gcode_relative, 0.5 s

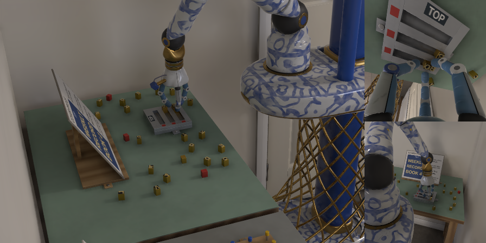R 416 -112 48, -1 -11 -99, -8 -99 11, 27, tips 0 -21 146, 20 11 147, -18 10 147. Base. Camera 915 1582 990, -25 -83 -50, -95 32 -5

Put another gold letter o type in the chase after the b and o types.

G91 G1 X40.5 Y-39.6 Z18.1 A1.3 B-1.2 C-10.3 S30.4
M100 (index) -2.0 -0.9 -0.6
